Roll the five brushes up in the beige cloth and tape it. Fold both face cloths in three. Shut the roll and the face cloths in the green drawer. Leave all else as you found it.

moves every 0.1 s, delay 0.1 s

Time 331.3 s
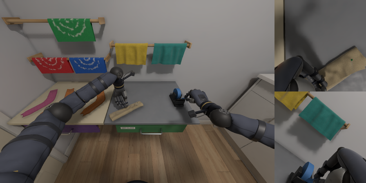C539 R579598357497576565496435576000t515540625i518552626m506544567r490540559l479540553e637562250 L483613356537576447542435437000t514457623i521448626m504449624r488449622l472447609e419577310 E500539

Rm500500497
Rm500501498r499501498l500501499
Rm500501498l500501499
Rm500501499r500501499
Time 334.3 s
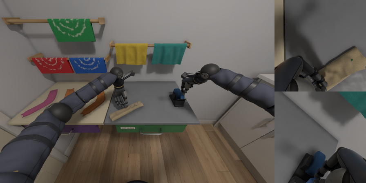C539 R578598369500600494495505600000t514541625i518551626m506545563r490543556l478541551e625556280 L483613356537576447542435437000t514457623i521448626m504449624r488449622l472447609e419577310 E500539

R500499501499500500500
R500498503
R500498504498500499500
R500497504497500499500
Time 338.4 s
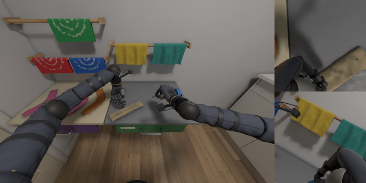C539 R528593355471576558494438578000t513541625i519550625m506545563r490543556l478541551e620575283 L479610357536575444540433437000t514457624i522448626m504448624r488449622l472447609e417572311 E500539

R470514491504499504500e481523513 L499500501
R470514491504499504500e479524512 L499500501i500502499
R471513490504499504500e478524511 L499500501t500497499
R471513490504500504500e477524510
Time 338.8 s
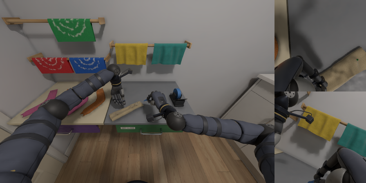C539 R515598351465570562496433574000t513541625i519550625m506545563r490543556l478541551e611585288 L478610358536575444540433437000t514457624i522448626m504448624r488449622l472447609e417572311 E500539

R471514491504500504500e476525508 L500499501m500501500
R471514491504499504500e476524506 L499500501
R471514491504499504500e475523505 L499500501
R471513490504499505500e474522504
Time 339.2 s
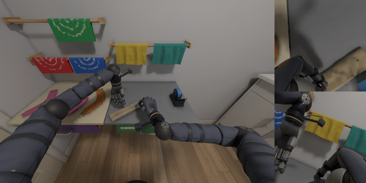C539 R502604347461564566500428570000t513541625i519550625m506545563r490543556l478541551e600595291 L478610358536575444540433437000t514457624i522448626m504449625r488449622l472447609e417572311 E500539

R473512491503500504500 L500500501i499503499
R476512492503500503500 Lt501497499
R481508494502499503500
R488505496502499502500 L500500500
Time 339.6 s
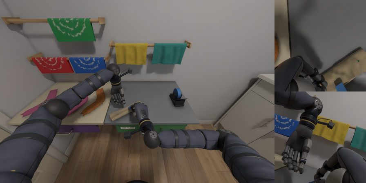C539 R491609343457559569504425566000t513541625i519550625m506545563r490543556l478541551e591603292 L478610358536575444540433437000t514457624i521447626m504449625r488449622l472447609e417572311 E500539

R495503498501500501500
hold
hold
hold
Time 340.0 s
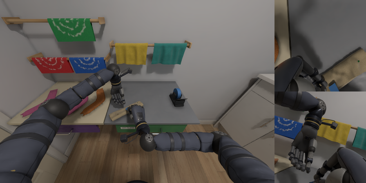C539 R488610343456557569505425566000t513541625i519550625m506545563r490543556l478541551e589604292 L478610359536575444540433437000t514457624i521447626m504449625r488449622l472447609e417572311 E500539

R499501500501499501500 L499500500
R498502501503499502500
R497503502504499503500 L498501501i500503499
R496504502505498503500 L498501502
R495505502506497504500 L497502502
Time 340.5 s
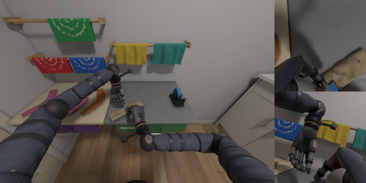C539 R487610343453553571506422562000t513541625i519550625m506545563r490543556l478541551e589606290 L477610359536575444540433437000t514457624i522447626m504449625r488449622l472447609e417572311 E500539

R495505502506498504500
R496505501505498503500e498502499 L498502500
R497506501504498503500e498501499 L499503499
R499507501 L500503498
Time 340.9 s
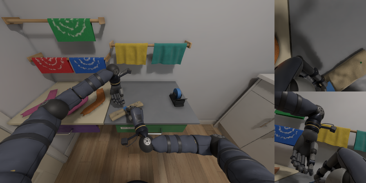C539 R485612344448544573508417556000t513541625i519550625m506545563r490543556l478541551e588607290 L477611359536575444540433437000t514457624i522448626m504449625r488449622l472447609e417573311 E500539

R499507500501500501500 L502503498
R499506500502500501500 L502504498
R500506500502500501500 L502504497
R500507501501500501500 L501504497
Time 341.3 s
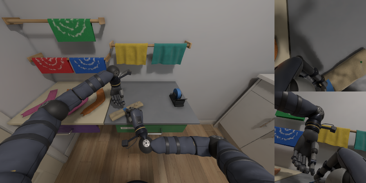C539 R485615345447541574509416554000t513541625i519550625m506545563r490543556l478541551e588609288 L477613358536575444540433437000t514457624i522448626m504449625r488449622l472447609e416574310 E500539

R499507500501500501500 L501504498
R499506500501500501500 L501503498
R500504500 L501502498
hold
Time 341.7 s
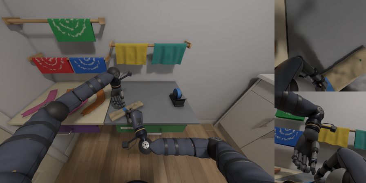C539 R484618345447540575510415552000t513541625i519550625m506545563r490543556l478541551e587610287 L478614357536575444540433437000t514457624i522448626m504449625r488449622l472447609e416575310 E500539

hold
hold
L501501498t501499499i500502499m501500500r500499500
L503502497t500503500i500499500m500497501r500496500l500497500
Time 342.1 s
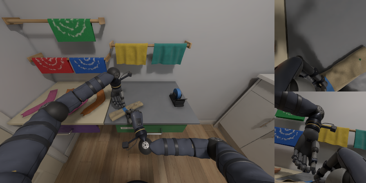C539 R484618345447540575511415552000t513541625i519550625m506545563r490543556l478541551e587610287 L478614357536575444540433437000t514457624i522448626m504449625r488449622l472447609e416575310 E500539

L504503495t500507500i500494500m500494500r500493500l500494500
L504504494t500508501i500491501m500494500r500493500l500494500
R500500500 L503504494i500495500m500496500l500495500
R500501500501500501500 L502504496
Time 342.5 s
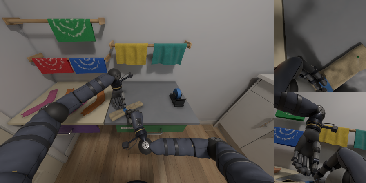C539 R484618345447540575511416552000t513541625i519550625m506545563r490543556l478541551e587610287 L479616355536575444540433437007t514464624i522441626m504443625r488442622l472441609e416576309 E500539

L501503498t501500500i499501499
R500502500 L501503499
R500502500 L500503499
R500502500501500500500 L500504499
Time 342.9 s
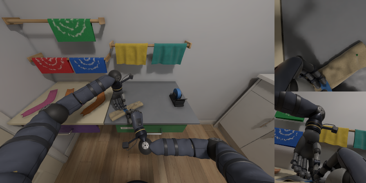C539 R484619345446539575511415552000t513541625i519550625m506545563r490543556l478541551e587611287 L480617354536575444540433437008t515465624i521441625m504442625r488441622l472439609e415577309 E500539

R500502500
L500502500
hold
hold
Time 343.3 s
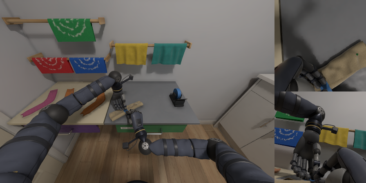C539 R484620345446538575511415551000t513541625i519550625m506545563r490543556l478541551e587611287 L480618354536575444540433437008t515465624i521442625m504442625r488441622l472439609e415578309 E500539

hold
hold
R500500499
hold
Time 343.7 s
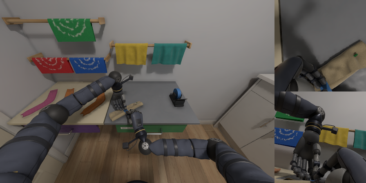C539 R484620345446538575511415551000t513541625i519550625m506545563r490543556l478541551e587611287 L480618354536575444540433437008t515465624i521442625m504442625r488441622l472439609e415578309 E500539

R500500500500500501500
R500501500 L501501499
hold
R500501499501500500500 L501502499
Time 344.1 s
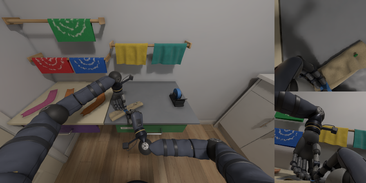C539 R484620345446537575512415551000t513541625i519550625m506545563r490543556l478541551e587611287 L480619354536575444540433437008t515465624i521441625m504442625r488441622l472439609e416578309 E500539

R500501499 L500502499
L500502499
R500501500501500501500
hold
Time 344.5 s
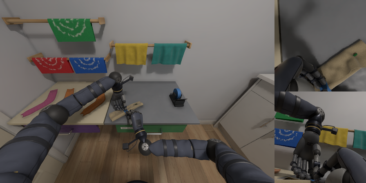C539 R484620345446537576512414550000t513541625i519550625m506545563r490543556l478541551e586611286 L480619354536575444540433437007t515465624i521442625m504442625r488441622l472439609e415578309 E500539

L500501500
hold
hold
hold
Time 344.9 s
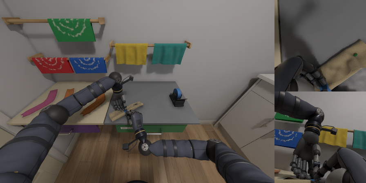C539 R484620345446536576513414549000t513541625i519550625m506545563r490543556l478541551e586612286 L480619354536575444540433437007t515465624i521443625m504442625r488441622l472439609e415578309 E500539

Rt504514494i501488495m500500502r500499502l500500501 Li501498501m500499500
R501500500t503502498i499500499m500499506r500497503l501499503
Rt502492499i497512500m500497508r500498508l501498507
R500500499t503491500i497514500m500499509r500499505 Li500497501
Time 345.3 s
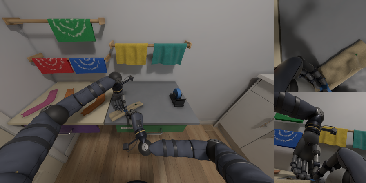C539 R485620345446536576513414549000t512540624i518550625m506544567r490541558l479541553e586612286 L480619354536575444540433437007t515465624i521443625m504442625r488441622l472439609e415578309 E500539

Rt502490500i496513500r500500503
Rt501493500i498505500m500500502r500500502l500500502 Li500497501
Rt501495500i499501500m500500501 Lm499499501
Rt500499500i500499500r500500502 Li500497501
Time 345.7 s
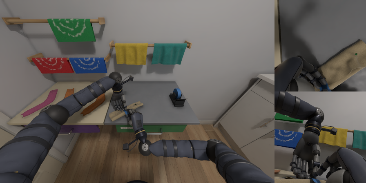C539 R485620344446536576513414549009t515530624i515564625m506543574r490540563l479539558e586612286 L480619354536575444540433437008t515465624i521442625m504442625r488441622l472439609e415578309 E500539

R500501500t500502500r500500502l500500501
Li500497500
R501501499
Lm501500500
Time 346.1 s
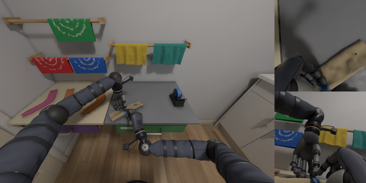C539 R485621344446536576513414549008t515530624i515563625m506543574r490540566l478539560e586612286 L480619354536575444540433437008t515465624i521442625m503441626r488441622l472439609e415578309 E500539

R501500498499500499500e502497502
R502499496
R504499495498500499500
R504499493497500498500
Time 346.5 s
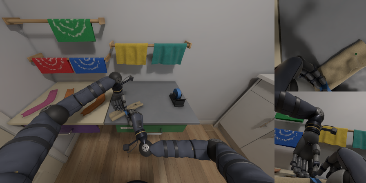C539 R486621343446537576512414550007t515531624i515563625m506543574r490540566l478539560e588611286 L480620354536575444540433437008t515465624i521441625m504441626r488441622l472439609e415578309 E500539

R504498493497500498500
R505498493497500498500
R504499494497500498500 Li500498501
R503498495498500498500
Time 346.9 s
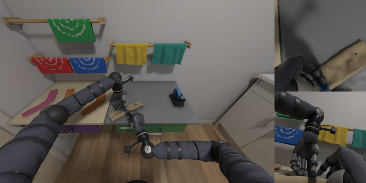C539 R487620340447542574509417555007t515531624i515563625m506543574r490540566l478539560e591610285 L480620354536575444540433437008t515465624i521441625m504441626r488441622l472439609e415578309 E500539

hold
R501500500 Lm500500499
Li500499501
hold
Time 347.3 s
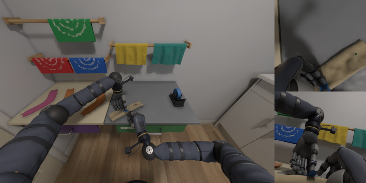C539 R488620339448544573508417556007t515531624i515563625m506543574r490540566l478539560e591610285 L480619354536575444540433437008t515465624i521441626m504442625r488441622l472439609e415578309 E500539

Ri500499500
R501498499499500498500t499503501i500497501 L501500499
R501496498499499495500 L501499499m499499501
R502494498498498492500t500504500i501495500 L501497499
